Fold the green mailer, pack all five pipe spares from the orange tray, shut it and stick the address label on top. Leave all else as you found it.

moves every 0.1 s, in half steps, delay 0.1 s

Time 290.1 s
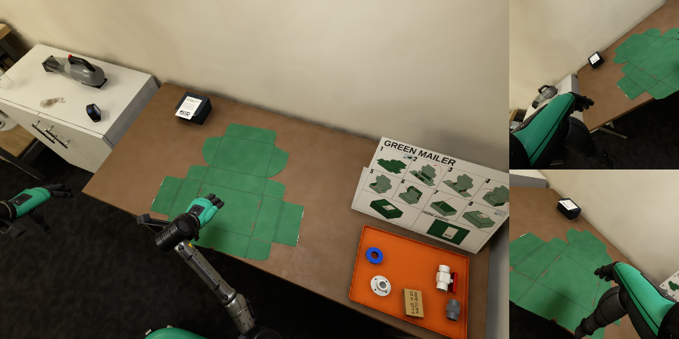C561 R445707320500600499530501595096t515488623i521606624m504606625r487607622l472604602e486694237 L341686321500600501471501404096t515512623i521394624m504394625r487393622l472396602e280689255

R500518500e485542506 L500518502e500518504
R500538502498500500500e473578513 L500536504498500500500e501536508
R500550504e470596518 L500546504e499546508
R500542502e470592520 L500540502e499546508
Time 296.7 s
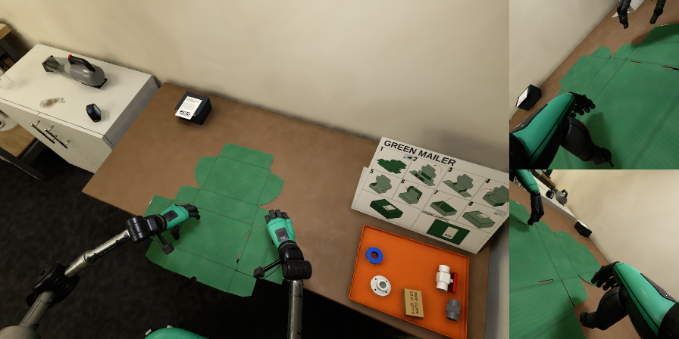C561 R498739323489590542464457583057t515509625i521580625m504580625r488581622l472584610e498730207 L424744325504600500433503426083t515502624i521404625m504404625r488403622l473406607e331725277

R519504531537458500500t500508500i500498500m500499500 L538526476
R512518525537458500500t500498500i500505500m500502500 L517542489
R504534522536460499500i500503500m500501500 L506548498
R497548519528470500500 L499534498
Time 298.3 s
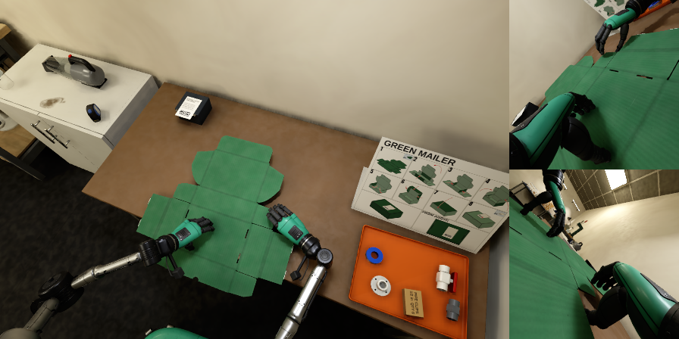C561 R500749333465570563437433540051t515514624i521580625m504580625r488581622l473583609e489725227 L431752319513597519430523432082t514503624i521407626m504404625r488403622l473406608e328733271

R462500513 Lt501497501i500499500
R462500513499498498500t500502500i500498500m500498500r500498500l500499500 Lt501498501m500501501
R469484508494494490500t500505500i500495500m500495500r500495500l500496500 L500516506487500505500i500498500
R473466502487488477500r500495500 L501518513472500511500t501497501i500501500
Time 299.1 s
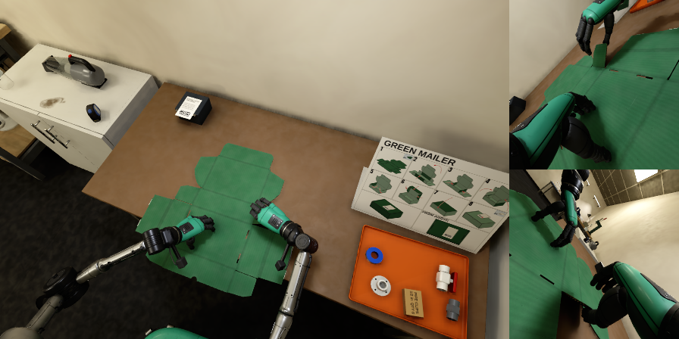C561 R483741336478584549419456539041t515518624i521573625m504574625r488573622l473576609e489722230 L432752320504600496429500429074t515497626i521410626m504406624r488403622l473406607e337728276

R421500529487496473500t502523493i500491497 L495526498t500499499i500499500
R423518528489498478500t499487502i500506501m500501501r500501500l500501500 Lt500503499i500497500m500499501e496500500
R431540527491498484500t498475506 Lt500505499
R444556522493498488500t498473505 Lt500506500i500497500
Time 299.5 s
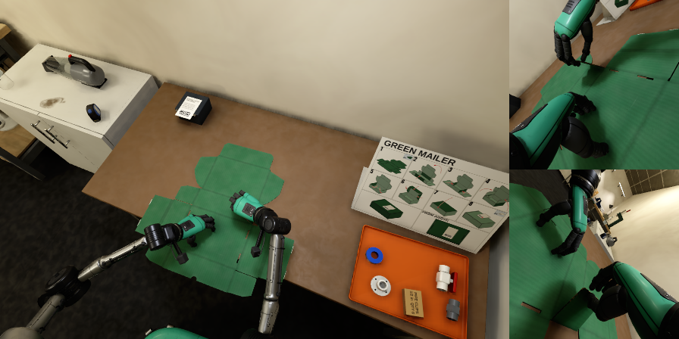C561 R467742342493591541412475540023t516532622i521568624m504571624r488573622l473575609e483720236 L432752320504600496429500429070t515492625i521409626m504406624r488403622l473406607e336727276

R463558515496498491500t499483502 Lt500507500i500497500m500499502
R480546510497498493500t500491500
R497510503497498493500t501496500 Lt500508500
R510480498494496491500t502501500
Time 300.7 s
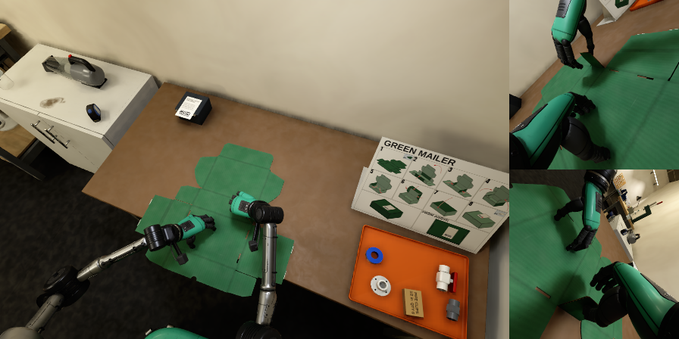C561 R475741337507596527406497534037t515520624i521572625m504572625r488572622l472575609e486710240 L432752320505600496429501429080t515500625i521405626m504406624r488403622l473406607e336728276

R528502489487498499500i500496500m500495500r500495500l500496500 Lm500498502
Rt500504500i500496500m500495500r500495500l500495500
R501502502498500501500t500504500i500496500m500495500r500495500l500495500
Rt500504500i500496500m500495500r500495500l500495500
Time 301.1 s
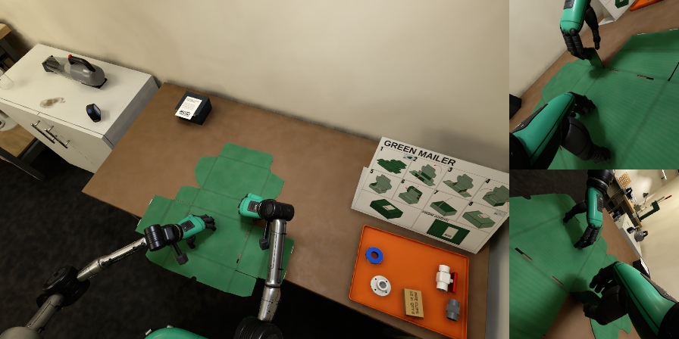C561 R480741335507598520406500533026t515525624i521567625m504565625r488566622l472569610e486707241 L432752320505600496429501429080t515500625i521405626m504406624r488403622l473406607e336728276

Rt500504500i500496500m500495500r500495500l500494500 Lt500501500
Rt500504500i500496500m500495500r500495500l500494500
Rt500504500i500496500m500495500r500495500l500494500
Rt500504500i500496500m500495500r500495500l500494500
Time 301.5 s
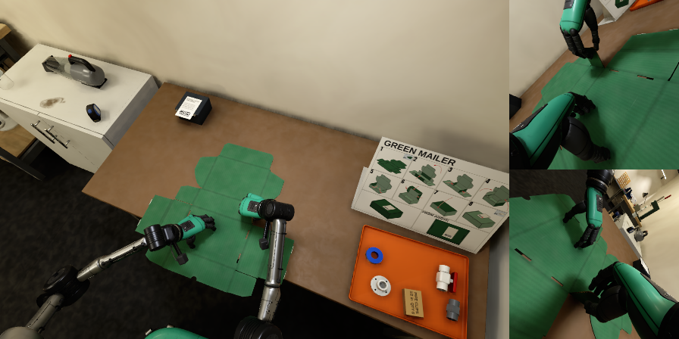C561 R480741335507598520406500534016t515530624i521562625m504559625r488559622l472561610e486707241 L432752320505600496429501429080t515500625i521405626m504406624r488403622l473406607e336728276

Rt500504500i500496500m500495500r500495500l500494500
Rt500505500i500496500m500495500r500494500l500494500
Rt499505500i500495500m500495500
Rt499505500i500495500
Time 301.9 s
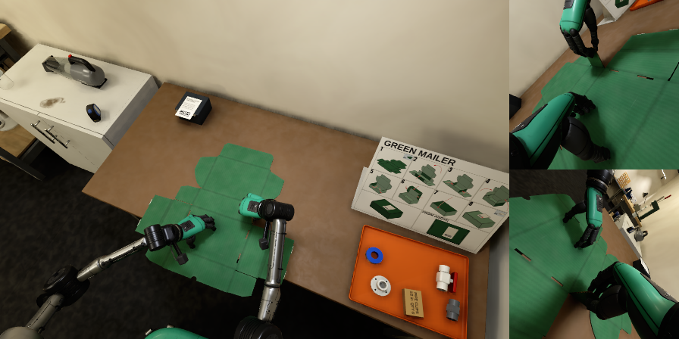C561 R480741335507598520406500534005t516535624i521557625m504553625r488553622l472554610e486707241 L432752320505600496429501429080t515500625i521405626m504406624r488403622l473406607e336728276

Rt500501500i500495500m500499500
Rt500503499i500498500m500498499r500498500l501498500
Rt502519493i500493496m500494497r500496500l501497500
Rt504532485i499486493m501490495
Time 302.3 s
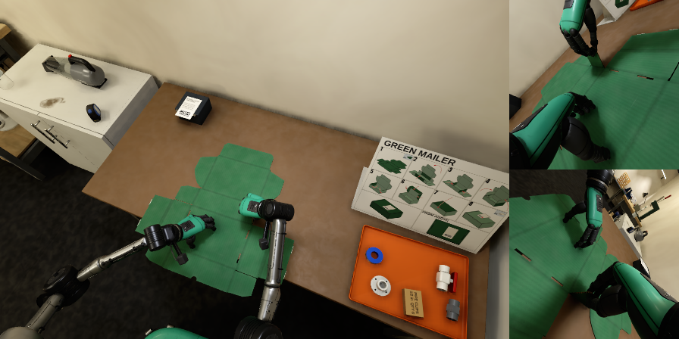C561 R480741335507598520406500534001t515536625i521552625m504552626r487551622l472552610e486707241 L432752320505600496429501429080t515500625i521405626m504406624r488403622l473406607e336728276

Rt505539478i499482490m501488493r501493497
Rt505537479r502491496
Rm502487493r502491495l500499500
R501502504
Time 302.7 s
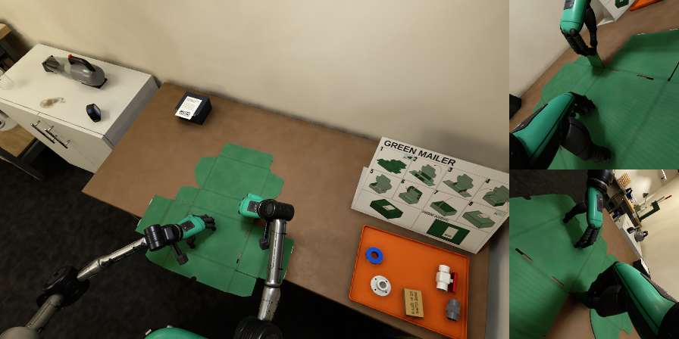C561 R480741335507598520406500533000t515539624i519551624m501551625r487550622l473549610e486707241 L432752320505600496429501429080t514500625i521405626m504406624r488403622l473406607e336728276

Ri500483492
R500502504r501492496
hold
hold
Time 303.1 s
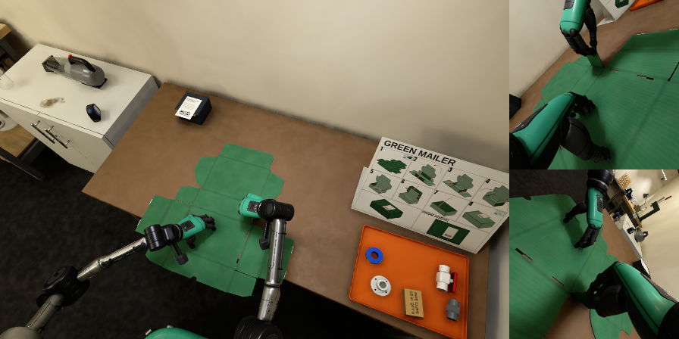C561 R480741335507598520406500533000t515539624i521551624m502550625r486550622l473549610e485707241 L432752320505600496429501429080t514500625i521405626m504406624r488403622l473406607e336728276

R501504504
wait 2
R500504500506502498500
R495506487519502493500
R492506473532502489500t505537480r503491496
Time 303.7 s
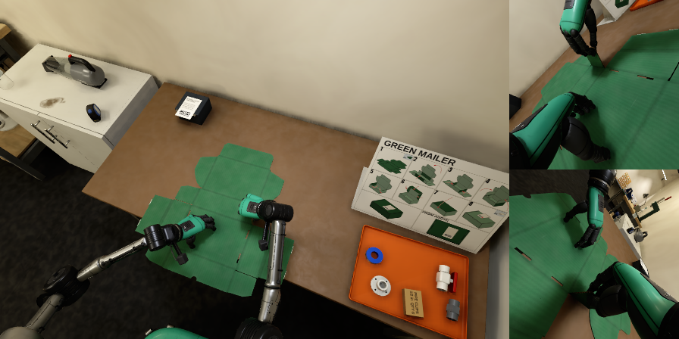C561 R479741334510596526406500533000t515539624i521550624m502550625r486550622l473549610e488711237 L432752320505600496429501429080t515500625i521405626m504406624r488403622l473406607e336727276

R490510463540502486500
R486518458543504485500
R483526457540506486500
R479532459532508489500
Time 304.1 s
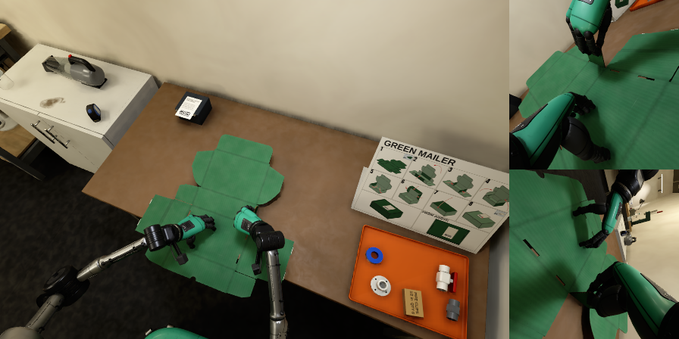C561 R477741327521581555406500535000t514539624i521550624m502550625r487550623l473549610e497725217 L432753320505600496429501429080t514501625i521405626m504406624r488403622l473406607e336728276

R478538466513514499500
R474542472493522514500t507538479i498484491m503489494r502493497
R473548481479528523500l501498499 Lt501501500
R473550487475530525500
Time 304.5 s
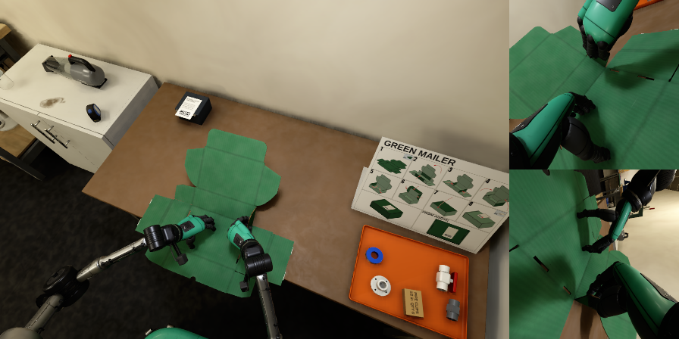C561 R471744321525581553414494550000t506536624i521546622m502549625r487551623l472553611e497730208 L432752320505600496429501429081t515501625i521405626m504405624r488403622l473406607e336728276

R476554494474534527500
R479554502473540530500t515540479i499489494r501492496
R485554510473542534500
R491554516475544536500
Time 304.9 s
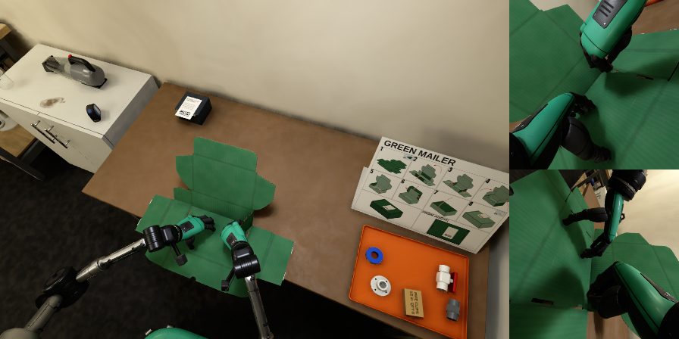C561 R465749319521590538428488569000t503537623i520546622m502549625r487552623l475556611e492733211 L431752320505600496429501429081t515501625i521405626m504404624r488403622l473406607e336728276

R500554515482534526500
R510556509489518515500t516539480i499487493
R515548505l497493498
R515534505
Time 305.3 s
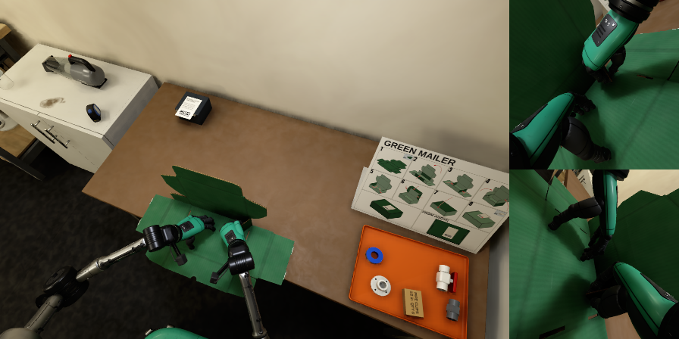C561 R463754320516594530440485579000t506539623i521550624m502550625r487551622l475552610e489736211 L432752320505600496429501429082t515501625i521405626m505403624r488403622l473406607e336728276

R515528505495502504500
hold
Rt513537481 Lt500496500i500506499m499508501r500512500l500502501
R515530505t512530486i499488494m503492496r502494497 L497504497495502498500t500491500i500509499m499509501l500508502
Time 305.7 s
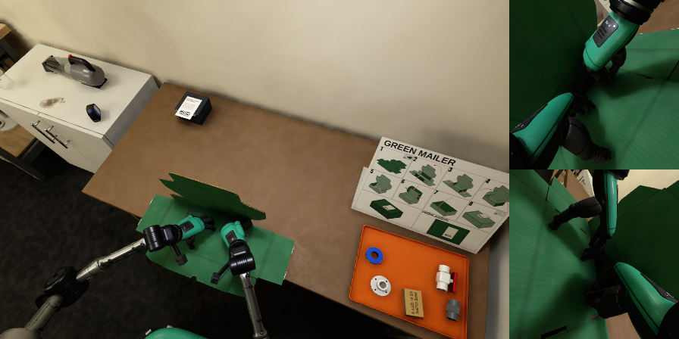C561 R463754320516594530440485578000t506538623i520550624m502550625r487551622l475552610e489736211 L432752320505600496429501430079t515500625i521409626m504403624r488410622l473407608e336728276

Rt511525490i499491496m503493497r501495498l498496499 L495478487497506488500t500487500i500509499m499510501
Rt511521493i500493497m502494498r501496498 L495462459501508480500t500488500i500506500
Rt510518494i501494497 L495466427504510473500t500490499i500506500m500506500r500504500l500504500
R509530501t510516495i501495498m501495498 L493482397506514465500t500502500i500501501m500500501r500502500
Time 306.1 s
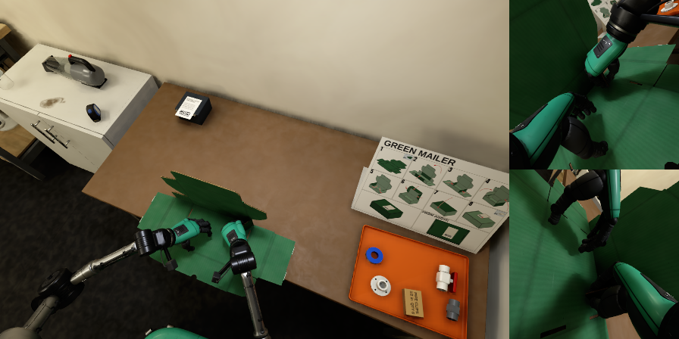C561 R464754321516594530440485579000t507538623i520550624m503550625r487551622l476551610e489736211 L431746311519598498426513434056t515487624i521417625m504413625r488416622l473414609e327731272

Rt509515496i500496499r501497499l497497499 L491488381508516460500t500499500i500505500m500505500r500505500l500505500
Ri500497499m501496498 L492498389507514465500t500497500i500505500m500509500r500505500l500505500
Rt508514496 L493510412505512470500t500496500m500511500r500505500
L494530442503510475500t500496500i500504500m500505500r500504500l500503500
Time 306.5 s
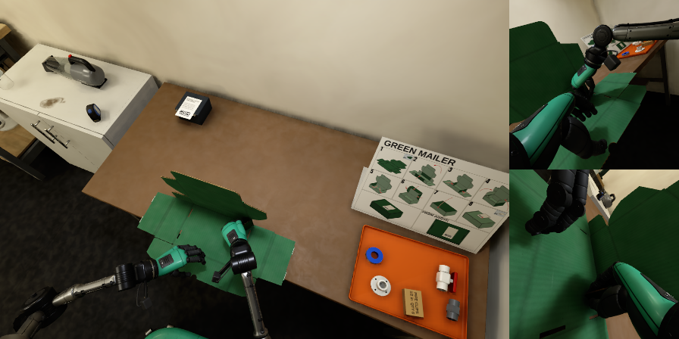C561 R464754321515594530440485579000t508537624i521550624m504550625r488551622l476551610e489736211 L430745288543590501426536443047t515484624i521422625m504422625r488422622l473421609e312739258

L494552468504510477500t500499500i500501500m500499500
Rt508513496i500498499 L497544488502508484500t500494500i500504500m500500499
L500522500t499500500i500501500m500501500
L501506504499500498500t500496500i500503500m500503500
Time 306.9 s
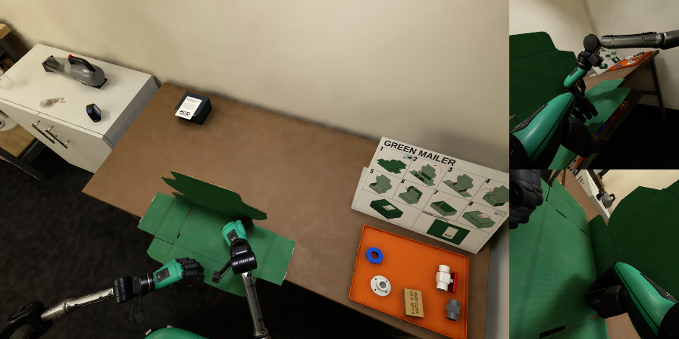C561 R464754321515594530440485579000t508537624i521550624m504550625r488551622l476551610e489736211 L429752284554584501428546448041t515481624i521425625m504423625r488424622l473422609e305740251

Rr500498499 Lt500501500i500499500
Rt507513497 Lm500501500
R501502504500500500500 Li500499500
hold
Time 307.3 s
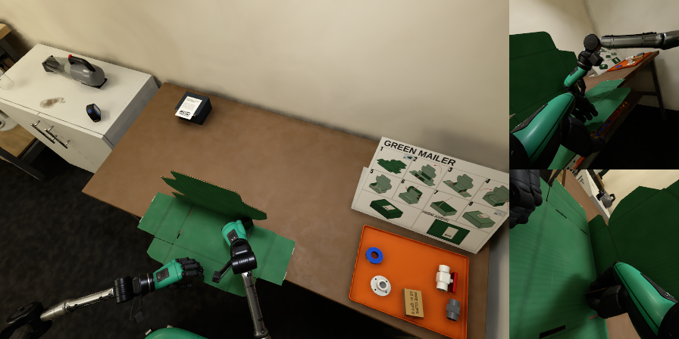C561 R464754321516594530440485579000t509537624i521551624m504550625r487551622l475551610e489736212 L429752284554584501428546448041t515481624i521425625m504425625r488424622l473422609e305740250

R503504503
Ri499494498l499498499
hold
Rl501498499
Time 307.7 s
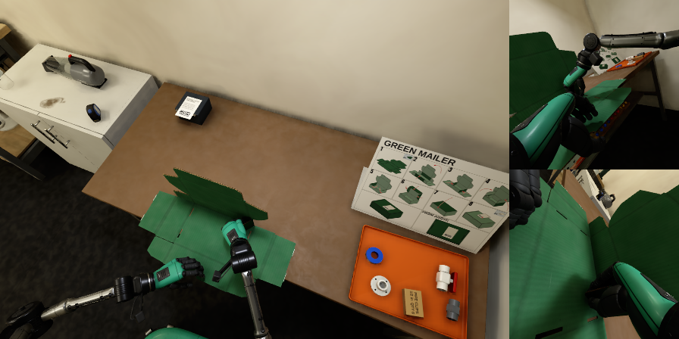C561 R464754322515594530440485579000t510538624i520552625m504551626r487550622l474550609e489736212 L429752284554584501428546448041t515481624i521425625m504425625r488424622l473422609e305740251

R502508499 L501504502
R503522497494502502500t505512497l501499499 L500520506501504493500
R506534493493502505500 L501532514504506483500
R506534493493502503500 L506528532504508479500
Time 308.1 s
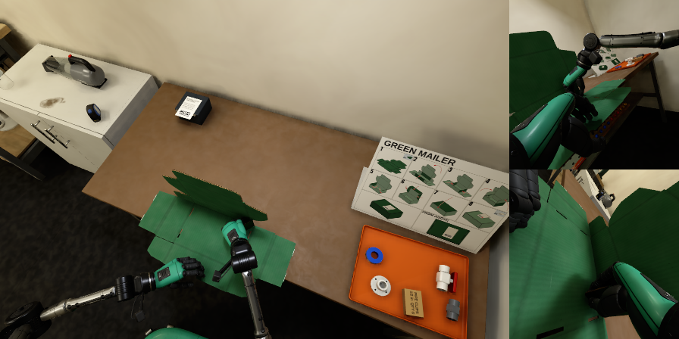C561 R464754321514595529441484579000t509538624i520552625m504551626r487551622l475551609e489736212 L429755285559581501430551450041t515482624i521425625m504425625r488424622l473422609e303739250

Rt507511496i500496498m500496498l497500500 L511510543503506481500
L508478538498494494500
R505534496 L506446519491480510500
L507428523487474516500
